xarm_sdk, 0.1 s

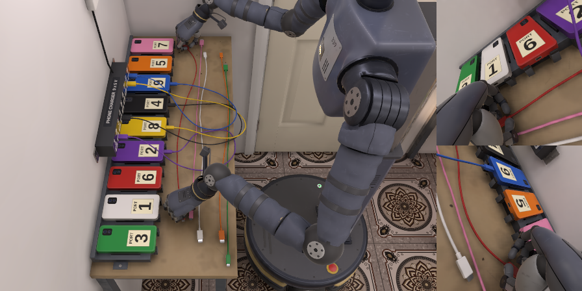R 508 -471 9, 9 -13 -99, 84 55 0, 1, tips 17 35 106, 18 59 108, 6 43 74, -10 40 66, -21 39 59. L 498 222 -1, 0 0 -100, -99 -15 0, 1, tips 17 -35 106, 18 -59 108, 7 -44 74, -10 -40 66, -21 -39 60. Base. Camera 393 793 1144, 0 -58 -82, -100 0 0
right.set_servo_cartesian([508.2, -470.7, 9.1, 179.9, 9.1, 123.3])
right.set_gripper_position(10)
right.move_thumb(17.5, 35.2, 106.1)
right.move_index(18.4, 59.4, 107.6)
right.move_middle(6.1, 43.2, 74.4)
right.move_ring(-10.0, 40.0, 66.1)
right.move_little(-21.0, 38.9, 59.2)
left.set_servo_cartesian([498.0, 221.9, -0.8, 179.9, 0.0, -81.1])
left.set_gripper_position(10)
left.move_thumb(17.1, -35.2, 106.0)
left.move_index(18.3, -59.2, 108.0)
left.move_middle(6.6, -43.6, 73.7)
left.move_ring(-9.6, -40.3, 66.0)
left.move_little(-21.4, -39.4, 59.6)
base.move(0.0, 0.0, 0.0)

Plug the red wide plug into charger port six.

right.set_servo_cartesian([508.4, -470.8, 6.9, 179.9, 9.0, 123.3])
right.set_gripper_position(9)
right.move_thumb(17.6, 35.2, 106.1)
right.move_index(18.3, 59.5, 107.6)
right.move_middle(6.0, 43.3, 74.5)
right.move_ring(-10.1, 40.1, 66.0)
right.move_little(-20.6, 38.8, 59.2)
left.set_servo_cartesian([498.1, 221.9, -1.0, 179.9, 0.0, -81.2])
left.set_gripper_position(8)
left.move_thumb(17.2, -35.9, 106.8)
left.move_index(18.2, -59.3, 108.1)
left.move_middle(6.6, -43.7, 73.3)
left.move_ring(-9.6, -40.6, 65.4)
left.move_little(-21.2, -39.4, 59.7)
